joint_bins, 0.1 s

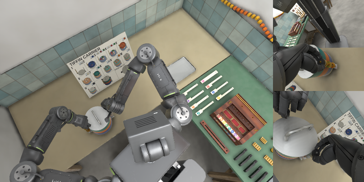R joints 101 25 -119 130 50 -73 110, 394 -35 969, -12 -1 -99, 99 10 -12, 20, tips 12 22 104, 21 55 105, 5 56 105, -9 35 47, -18 35 43. L joints 95 40 -112 100 122 -72 -97, 423 135 970, 10 7 -99, 82 56 12, 20, tips 13 -23 105, 20 -55 106, 5 -56 105, -8 -36 47, -18 -36 43. Torso joints 782. Base. Camera 58 64 2026, 26 -26 -93, -71 -71 0

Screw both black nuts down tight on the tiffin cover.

128 128 128 128 128 128 128 17 128 124 129 128 130 129 128 128 128 128 128 128 128 128 128 128 128 128 128 128 128 128 17 128 131 129 128 126 128 128 126 128 128 128 128 128 128 128 128 128 128 128
